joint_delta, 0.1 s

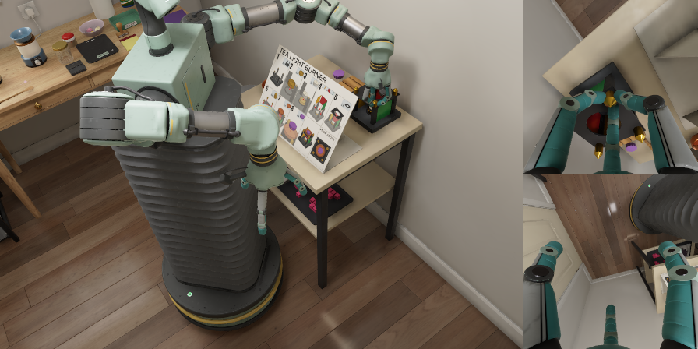R joints -17 137 15 116 -72 78 99, 389 -347 391, 0 0 -100, 0 100 0, 142, tips 0 -82 147, 71 41 147, -71 41 147. L joints 90 37 -115 60 -100 81 -140, 609 343 128, 0 0 -100, -74 -68 0, 13, tips 0 14 146, 11 -10 146, -13 -3 146. Torso joints 448. Base. Camera 598 -975 1235, -22 63 -75, 97 22 -10

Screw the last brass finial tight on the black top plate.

L501500500499499501499502t500502500i502499500m499500500 B500500500
